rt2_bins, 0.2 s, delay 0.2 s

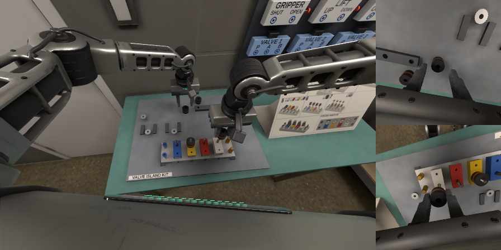R 322 -98 962, -1 0 -100, -16 99 0, 31. L 508 43 893, -1 0 -100, -15 99 0, 47. Base. Head 4 57. Camera 110 5 1329, 54 4 -84, 7 -100 0

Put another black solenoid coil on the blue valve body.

0 128 128 127 128 128 128 254 128 128 128 128 128 128 145 128 128 128 128 128
